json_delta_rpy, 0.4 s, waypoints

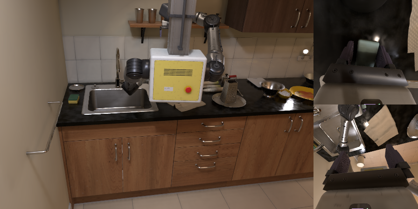R 517 7 1334, 0 0 -100, 0 -100 0, 94. L 606 21 880, 6 -42 -91, -99 -13 0, 59. Base. Camera -1364 204 1724, 89 -7 -46, -5 -100 5

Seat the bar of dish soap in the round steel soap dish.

{"left": {"position": {"x": 0.0, "y": 0.0, "z": 1.0}, "grip": 0.40}}
